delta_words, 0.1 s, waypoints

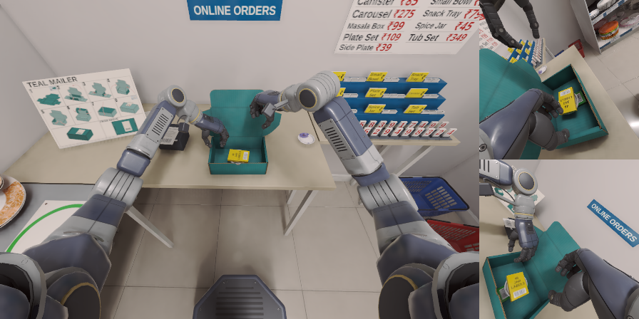R 68 368 480, -13 97 21, -53 -24 81, 37, tips 15 21 124, 21 73 126, 4 73 125, -13 74 122, -28 76 110. L -95 501 497, 0 100 0, -98 0 -18, 31, tips 15 -24 124, 21 -70 125, 4 -70 125, -13 -71 122, -27 -73 109. Base. Head 0 50. Camera 1470, 0 77 64, 100 0 0

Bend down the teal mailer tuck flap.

R left 29 up 44 away 18 tipaway 2 cw 12 tipleft 1 open 1t500500500i500500500m500500500r500500500l500500500 L down 1 open 1t500500500i500500500m500500500r500500500l500500500 B501500500 E501499
